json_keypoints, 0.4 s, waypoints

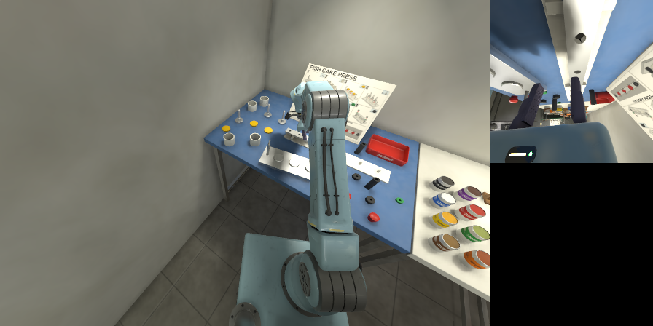R 682 -36 81, -12 -37 -92, 95 -30 -1, 45. Camera 15 194 637, 61 8 -79, 13 -99 0
{"arm": {"points": [697.3, 8.5, 191.8, 651.4, -26.1, 81.5, 713.4, -45.5, 81.0]}}

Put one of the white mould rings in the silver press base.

{"arm": {"points": [730.4, -16.8, 161.3, 677.5, -47.3, 53.0, 735.1, -77.4, 52.8]}}
